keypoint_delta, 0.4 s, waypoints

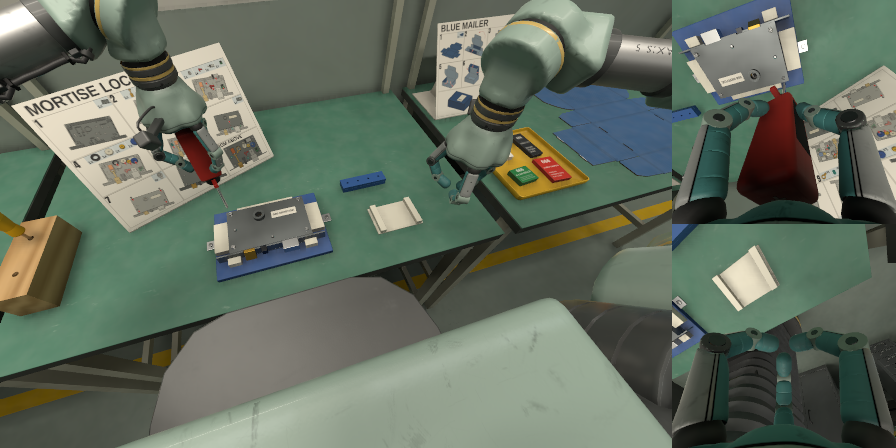R 220 367 331, 0 100 0, 73 0 -68, 15, tips 0 -15 132, 14 8 132, -13 8 133. L -252 333 373, 0 100 0, -85 0 -53, 39, tips 0 23 145, 24 -14 146, -27 -16 146. Base. Camera 536, 0 82 57, 100 0 0

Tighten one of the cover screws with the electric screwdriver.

R500500500497500503503500497t500500500i500500500m500500500 L497504494518501508494500493t500475487i461518474m541518474 B500500500
